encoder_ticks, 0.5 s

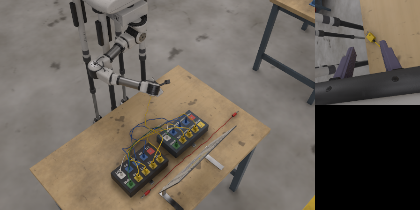R joints 88 84 -92 114 -49 100 -51, 518 -100 145, -48 57 -67, 83 5 -56, 46. Torso joints 672. Base. Camera 1512 -1082 1649, -45 45 -77, 70 72 1
3047,3008,997,3349,1495,3191,1471,46,672,0,0,2048

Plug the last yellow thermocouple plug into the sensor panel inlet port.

3050,2961,921,3384,1461,3194,1043,46,672,0,0,2048
